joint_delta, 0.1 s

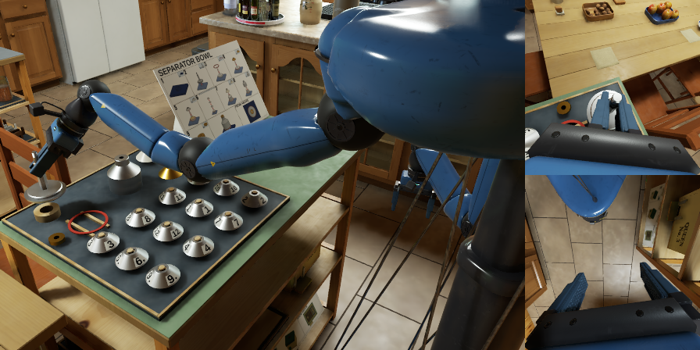R joints 17 -9 115 0 -107 31, 361 -301 759, -2 1 -100, 75 66 -1, 94. L joints 31 54 56 -37 -83 -127, 619 702 1026, 1 70 -71, 100 -2 0, 16. Torso joints 630. Base. Camera -429 647 1579, 75 -40 -53, -45 -89 2

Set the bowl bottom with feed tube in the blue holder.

R500500500500501500500 L486506564496442465484 B500500500
